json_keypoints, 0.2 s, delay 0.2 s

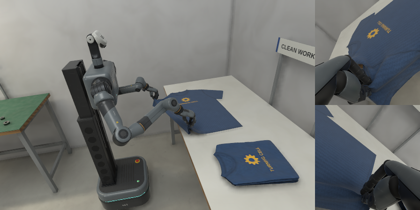R 592 -239 886, 8 0 -100, 100 2 8, 0, tips 15 38 123, 24 50 125, 6 51 124, -13 48 121. L 404 278 830, 2 1 -100, -98 -21 -2, 0, tips 13 -44 122, 24 -56 126, 6 -60 128, -13 -48 121. Base. Camera 338 -1242 1655, 5 86 -51, 99 -12 -11
{"right": {"points": [582.1, -238.3, 1005.7, 581.7, -238.7, 885.3, 601.6, -238.4, 886.9], "thumb": [15.1, 38.3, 123.1], "index": [23.7, 49.7, 124.6], "middle": [5.6, 51.1, 124.4], "ring": [-12.6, 47.6, 120.6]}, "left": {"points": [401.8, 276.8, 949.6, 394.2, 275.4, 829.4, 413.7, 279.7, 829.8], "thumb": [12.7, -44.0, 122.2], "index": [24.2, -55.6, 126.4], "middle": [5.6, -59.7, 128.2], "ring": [-12.6, -47.5, 120.8]}, "base": [0.0, 0.0, 0.000]}

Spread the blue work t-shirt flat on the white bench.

{"right": {"points": [579.3, -238.9, 1007.4, 579.3, -239.2, 887.0, 599.2, -238.9, 888.7], "thumb": [21.4, 72.4, 104.9], "index": [21.7, 28.9, 113.8], "middle": [5.6, 41.6, 118.6], "ring": [-12.6, 47.8, 120.9]}, "left": {"points": [390.4, 273.8, 948.5, 380.7, 271.9, 828.5, 400.3, 276.3, 828.5], "thumb": [22.6, -75.3, 104.6], "index": [21.9, -27.0, 113.3], "middle": [5.6, -39.2, 118.2], "ring": [-12.7, -47.4, 120.8]}}
